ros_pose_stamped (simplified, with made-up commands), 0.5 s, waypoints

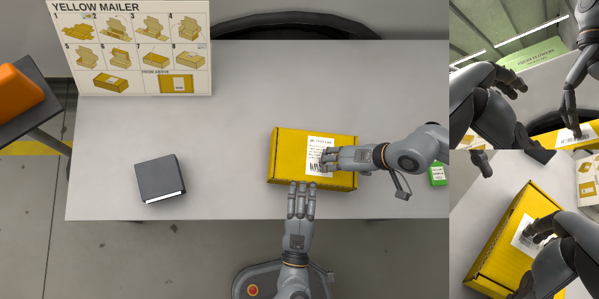R 492 -171 100, -1 -14 -99, 40 91 -14, 96, tips 17 -13 122, 29 106 123, 6 108 123, -18 107 121. L 435 -32 148, 79 -43 -45, -51 -5 -86, 82, tips 16 3 124, 28 -96 125, 6 -96 125, -17 -96 121. Base. Camera 389 205 1014, 24 -7 -97, -22 -98 1
right_pose: {position: {x: 0.4922, y: -0.1708, z: 0.1002}, orientation: {x: 0.204, y: 0.976, z: -0.071, w: 0.009}}
right_gripper: {position: 0.0960}
right_thumb: {thumb_x: 0.0167, thumb_y: -0.0133, thumb_z: 0.1217}
right_index: {index_x: 0.0291, index_y: 0.1059, index_z: 0.1232}
right_middle: {middle_x: 0.0056, middle_y: 0.1080, middle_z: 0.1235}
right_ring: {ring_x: -0.0180, ring_y: 0.1070, ring_z: 0.1208}
left_pose: {position: {x: 0.4345, y: -0.0323, z: 0.1481}, orientation: {x: -0.537, y: 0.660, z: -0.486, w: 0.200}}
left_gripper: {position: 0.0823}
left_thumb: {thumb_x: 0.0162, thumb_y: 0.0028, thumb_z: 0.1237}
left_index: {index_x: 0.0281, index_y: -0.0958, index_z: 0.1250}
left_middle: {middle_x: 0.0056, middle_y: -0.0962, middle_z: 0.1246}
left_ring: {ring_x: -0.0170, ring_y: -0.0961, ring_z: 0.1214}
base: {forward: 0.0000, left: 0.0000, turn_left: 0.000}

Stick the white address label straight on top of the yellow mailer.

right_pose: {position: {x: 0.4881, y: -0.2029, z: 0.1407}, orientation: {x: 0.204, y: 0.977, z: -0.054, w: 0.004}}
right_thumb: {thumb_x: 0.0169, thumb_y: -0.0129, thumb_z: 0.1222}
right_index: {index_x: 0.0290, index_y: 0.1055, index_z: 0.1236}
right_middle: {middle_x: 0.0056, middle_y: 0.1062, middle_z: 0.1255}
right_ring: {ring_x: -0.0184, ring_y: 0.1070, ring_z: 0.1208}
left_pose: {position: {x: 0.4365, y: -0.0331, z: 0.1470}, orientation: {x: -0.539, y: 0.660, z: -0.484, w: 0.198}}
left_gripper: {position: 0.0821}
left_thumb: {thumb_x: 0.0164, thumb_y: 0.0021, thumb_z: 0.1239}
left_index: {index_x: 0.0280, index_y: -0.0953, index_z: 0.1249}
left_middle: {middle_x: 0.0056, middle_y: -0.0964, middle_z: 0.1246}
left_ring: {ring_x: -0.0165, ring_y: -0.0963, ring_z: 0.1213}
base: {forward: 0.0001, left: 0.0000, turn_left: 0.000}
